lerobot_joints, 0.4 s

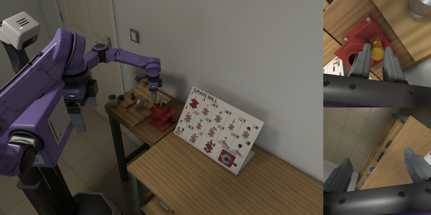R joints 170 39 55 85 39 -163 115, 354 -233 601, 0 0 -100, 0 100 0, 94. L joints 76 76 104 103 51 111 172, 478 395 176, 0 0 -100, -2 100 0, 25. Torso joints 841. Base. Camera 606 -742 1085, -6 75 -66, 100 7 -1
{"right_j1.pos": 169.8, "right_j2.pos": 38.7, "right_j3.pos": 55.2, "right_j4.pos": 85.0, "right_j5.pos": 39.3, "right_j6.pos": -163.2, "right_j7.pos": 114.8, "right_grip.pos": 100, "left_j1.pos": 76.2, "left_j2.pos": 75.9, "left_j3.pos": 103.7, "left_j4.pos": 103.4, "left_j5.pos": 50.6, "left_j6.pos": 111.2, "left_j7.pos": 172.2, "left_grip.pos": 26, "t1.pos": 840.9, "forward.pos": 0.0, "left.pos": 0.0, "turn_left.pos": 0.0}

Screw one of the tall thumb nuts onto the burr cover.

{"right_j1.pos": 169.3, "right_j2.pos": 39.3, "right_j3.pos": 56.0, "right_j4.pos": 85.5, "right_j5.pos": 39.0, "right_j6.pos": -163.4, "right_j7.pos": 115.5, "right_grip.pos": 100, "left_j1.pos": 59.1, "left_j2.pos": 74.4, "left_j3.pos": 123.1, "left_j4.pos": 103.5, "left_j5.pos": 44.0, "left_j6.pos": 116.6, "left_j7.pos": 172.5, "left_grip.pos": 16, "t1.pos": 842.6, "forward.pos": -0.2, "left.pos": 0.0, "turn_left.pos": 0.0}
